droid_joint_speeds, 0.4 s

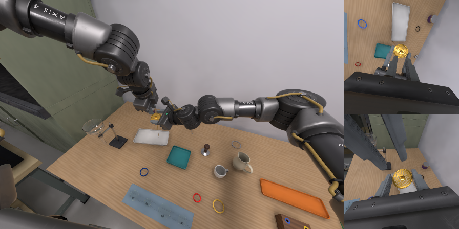R joints 91 10 -99 104 -24 -29 86, 545 158 320, 42 77 -48, 90 -30 30, 54. L joints 138 21 -126 121 -53 8 -91, 521 164 387, 37 -4 -93, 92 -10 38, 22. Torso joints 769. Head 9 41. Camera 133 13 713, 74 11 -66, 15 -99 0

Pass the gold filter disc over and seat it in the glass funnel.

[0.00, 0.00, 0.00, 0.00, 0.00, 0.00, 0.00, 0.55, -0.16, -0.03, -0.03, -0.02, 0.03, -0.16, -0.01, 0.80, 0.000, 0.00, 0.00]
